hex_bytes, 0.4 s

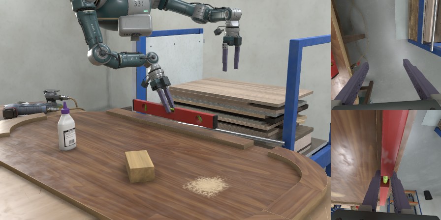R 21 399 1561, 37 86 -34, 67 0 74, 22. L 287 243 1695, 0 100 0, 67 0 74, 80. Camera 500, 0 25 97, 100 0 0

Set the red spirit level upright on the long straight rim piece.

8EE8228DD7F67F07EEFCC800800800800800800000
